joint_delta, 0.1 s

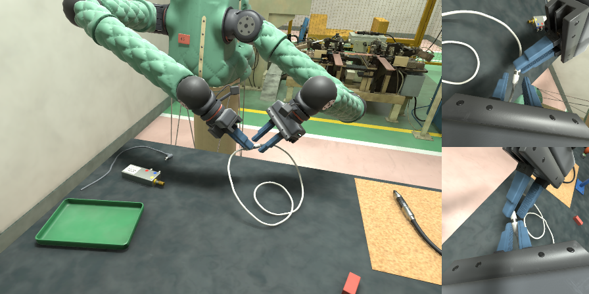R joints 102 -6 -113 78 -34 33 -96, 696 450 119, -21 69 -69, 59 65 47, 12. L joints 15 61 1 110 -82 88 -9, 674 481 120, 21 -62 -75, -59 -69 41, 30. Torso joints 607. Camera 1392 646 534, -80 -32 -51, -38 92 2

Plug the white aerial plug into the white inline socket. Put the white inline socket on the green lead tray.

R500500500500500499500488 L494509512501511504499500
